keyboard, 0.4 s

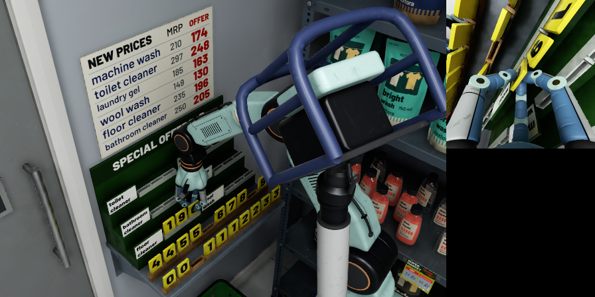R -90 996 970, -2 100 -1, -73 0 69, 7, tips 0 -16 147, 8 5 145, -7 5 146. Base. Camera 1954, 0 63 78, 100 0 0

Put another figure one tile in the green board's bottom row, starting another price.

> z13 thumb 0 -2 0 index 6 3 1 middle -8 4 0
